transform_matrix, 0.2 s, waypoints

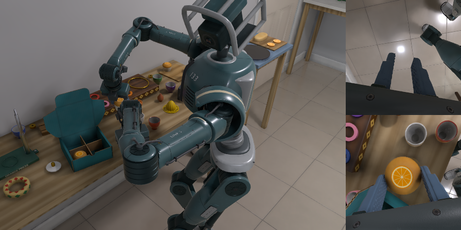R 423 -110 189, -6 -40 -92, -99 15 0, 55. L 325 178 152, 0 2 -100, -90 -44 -1, 28. Base. Camera 167 1033 980, 2 -80 -59, -100 -5 4
right matrix: -0.136 -0.989 -0.064 0.423 -0.906 0.151 -0.396 -0.110 0.401 0.004 -0.916 0.189; gripper: 0.055
left matrix: 0.436 -0.900 -0.001 0.325 -0.900 -0.436 0.018 0.178 -0.016 -0.007 -1.000 0.152; gripper: 0.028
base: 0.000 0.000 0.000

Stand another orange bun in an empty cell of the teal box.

right matrix: -0.124 -0.991 -0.058 0.458 -0.911 0.137 -0.390 -0.061 0.394 0.004 -0.919 0.171
left matrix: 0.436 -0.900 -0.001 0.325 -0.900 -0.436 0.017 0.177 -0.016 -0.007 -1.000 0.152
